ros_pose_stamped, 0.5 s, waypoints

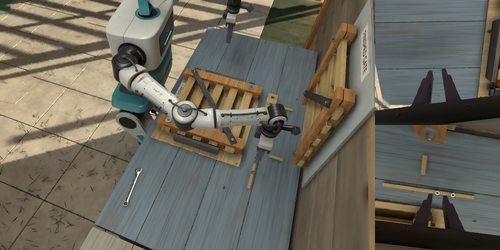R 617 -333 80, 0 0 -100, -13 -99 0, 26. L 391 329 127, 0 0 -100, 0 -100 0, 23. Base. Camera 453 -920 1023, -13 57 -81, 97 23 0
right_pose: {position: {x: 0.6174, y: -0.3332, z: 0.0803}, orientation: {x: 0.998, y: -0.066, z: 0.002, w: 0.002}}
right_gripper: {position: 0.0261}
left_pose: {position: {x: 0.3907, y: 0.3293, z: 0.1272}, orientation: {x: 1.000, y: -0.002, z: 0.002, w: 0.002}}
left_gripper: {position: 0.0232}
base: {forward: 0.0000, left: 0.0000, turn_left: 0.000}

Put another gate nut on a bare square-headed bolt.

right_pose: {position: {x: 0.6174, y: -0.3334, z: 0.0227}, orientation: {x: 0.998, y: -0.069, z: 0.000, w: -0.001}}
left_pose: {position: {x: 0.3908, y: 0.3293, z: 0.1272}, orientation: {x: 1.000, y: -0.003, z: 0.002, w: 0.002}}
base: {forward: 0.0001, left: 0.0001, turn_left: 0.000}
